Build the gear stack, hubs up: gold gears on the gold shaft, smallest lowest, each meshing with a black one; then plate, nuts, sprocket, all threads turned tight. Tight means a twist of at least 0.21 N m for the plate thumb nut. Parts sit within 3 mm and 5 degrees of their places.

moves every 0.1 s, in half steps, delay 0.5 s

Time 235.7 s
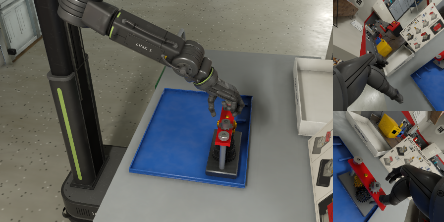C535 R534647459501600500600499504042t512512604i520566605m505567605r492534555l482533550e445574477 L532575552500600500402500522081t513510603i518411604m503410605r489410602l476412586e498518633

R477476471500528500500e485498496
R485484484500518500500
hold
hold
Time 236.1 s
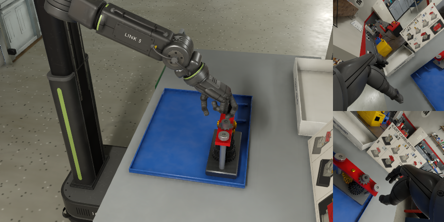C535 R528641450500600500597500477042t512512604i520566605m505567605r492534555l482533550e439570475 L532575552500600500403500522081t513510603i518411604m503410605r489410602l476412586e498518633

R498498502
hold
hold
hold
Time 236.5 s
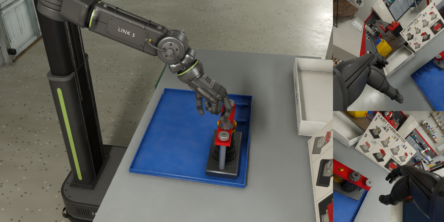C535 R524637445500600500592500461042t512512604i520566605m505567605r492534555l482533550e435569474 L532575552500600500402500522081t513510603i518411604m503410605r489410602l476412586e498518633

hold
hold
hold
hold
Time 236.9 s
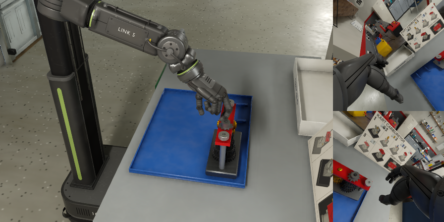C535 R524637444500600500592500461042t512512604i520566605m505567605r492534555l482533550e435569474 L532575552500600500402500522081t513510603i518411604m503410605r489410602l476412586e498518633

hold
hold
hold
hold
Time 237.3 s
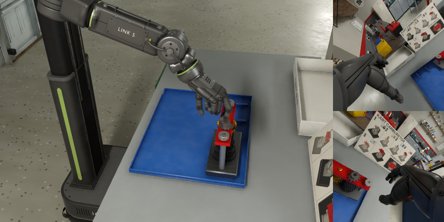C535 R524637444500600500592500461042t512512604i520566605m505567605r492534555l482533550e435569474 L532575552500600500402500522081t513510603i518411604m503410605r489410602l476412586e498518633

done
